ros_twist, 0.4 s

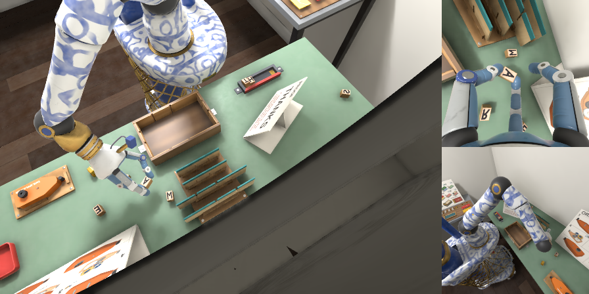R 453 -333 73, 64 26 -73, 52 -84 15, 33, tips 0 -32 147, 30 17 147, -6 5 147. Camera 737 -255 736, -34 21 -91, 59 81 -3

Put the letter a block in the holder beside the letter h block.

twist: {linear: {x: 0.047, y: 0.176, z: 0.167}, angular: {x: -0.30, y: -0.01, z: 0.27}}
gripper: {position: 0.019}
thumb: {thumb_x: 0.000, thumb_y: 0.000, thumb_z: 0.000}
index: {index_x: 0.000, index_y: 0.000, index_z: 0.000}
middle: {middle_x: 0.000, middle_y: 0.000, middle_z: 0.000}
